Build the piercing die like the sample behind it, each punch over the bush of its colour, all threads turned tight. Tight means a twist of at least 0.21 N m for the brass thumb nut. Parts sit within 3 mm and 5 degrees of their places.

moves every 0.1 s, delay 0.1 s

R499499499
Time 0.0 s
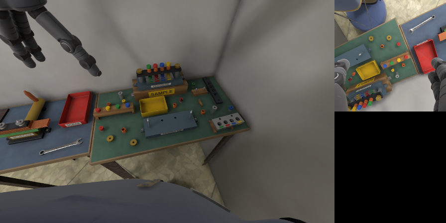C553 R433544320500600500404500526153t500408677i515590678m485590678e544443309

B499502500
B495508500
B490515500
B486522500
B481529500
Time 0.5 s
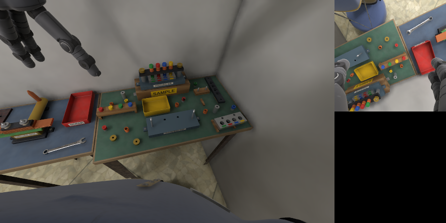C553 R432544319500600500404500526153t500408677i515590678m485590678e544443309

B477536500
B474541500
B470546501
B467551501
B466554500
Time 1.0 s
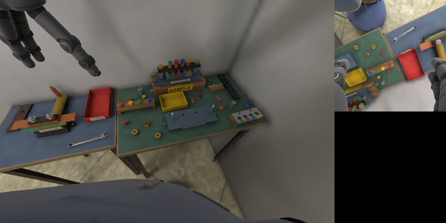C553 R432544319500600500404500526153t500408677i515590678m485590678e546443310

B464556500
B463557501
B463558501
B463557500
B465554500
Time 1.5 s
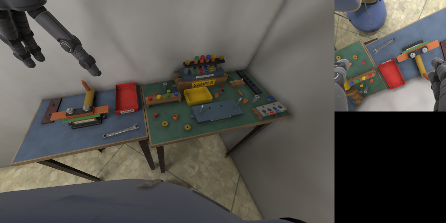C553 R432544320500600500404500526153t500408677i515590678m485590678e547443310

B467552500
B469548500
B472544500
B475539501
B479532501
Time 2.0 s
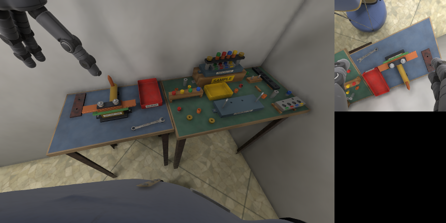C553 R433544320500600500404500526153t500408677i515590678m485590678e546443310

B483525500
B488519500
B493512500
hold
hold
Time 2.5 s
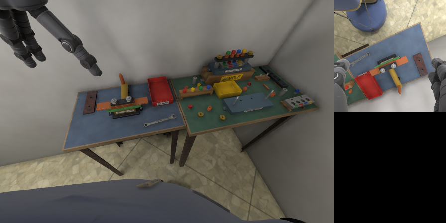C553 R433544320500600500404500526153t500408677i515590678m485590678e545443310

hold
hold
hold
hold
hold
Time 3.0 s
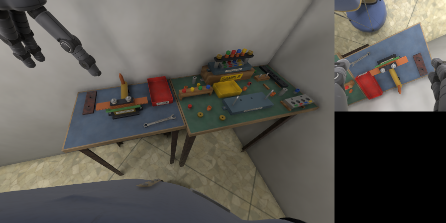C553 R432544320500600500404500526153t500408677i515590678m485590678e543443309

hold
R506496500500499500500t500505500i500495500m500495500
R514494501500498500500t500512500i500488500m500488500
R527498503500496500500t500511500i500489500m500489500
R539503505500494500500t500510499i500490499m500490499
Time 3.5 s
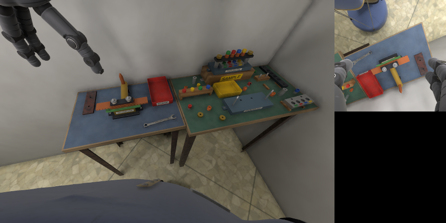C553 R437543320500600500403500524142t500417677i515581679m485581679e547442309

R547506506500492500500t500507499i500490499m500490499e545501501
R550508506500491500500t500506500i500489500m500489500e548501499
R551509506500490499500t500506500i500488500m500488500e548503499
R550510506500489499500t500507500i500488500m500488500e547505498
R549512506500488499500t500508500i500488500m500488500e546506495
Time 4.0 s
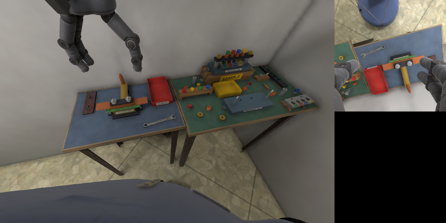C553 R464547324499600500400499507114t500428677i515565678m485565678e571443309

R549512506500487499500t500508500i500488500m500488500e545506493
R549512507500487499500t500508500i500488500m500488500e544506492
R548512507500487499500t500509500i500489500m500489500e543507491
R549512507500486499500t500509500i500495500m500495500e543508489
R548512507500486499500t500510500i500496500m500496500e542509488
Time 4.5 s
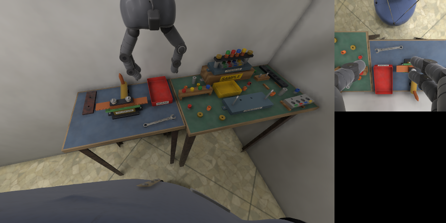C553 R492555328499600500402499482084t500441677i515547678m485547678e597447305

R548513507500485499500t500509500e541510487
R548513506500485499500t500500499i500499500m500499500e540511486
R548513506500485499500t500509499i500491499m500491499e540511484
R548513507500485499500t500503500i500499500m500499500e539512483
R548513507501485499500t500505500i500501500e538514482
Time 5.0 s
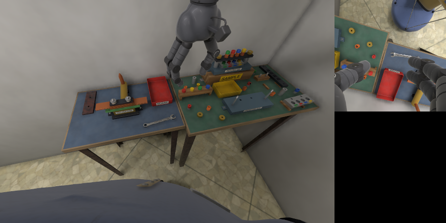C553 R519562333499600500411499454068t500452676i515542678m485542678e620453297

R548513507501485499500e537514482
R548514506500484499500m500502500e536515481
R548514507500485499500e534516481
R548514507501485499500e533517480
R548513507501485499500e527508474
